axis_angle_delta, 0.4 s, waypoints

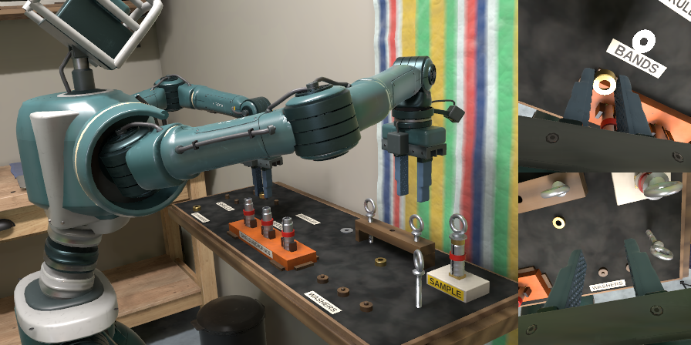R 504 -353 188, -1 0 -100, 0 -100 0, 40. L 440 102 97, 1 0 -100, 25 -97 0, 22. Base. Camera -151 -1025 484, 44 86 -25, 88 -48 -8

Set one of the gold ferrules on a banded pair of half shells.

left position: -5.7 -3.8 3.8; rotation: 0.15 0.98 -0.15 0.2; gripper: 2.0
base: 0.0 0.0 0.0
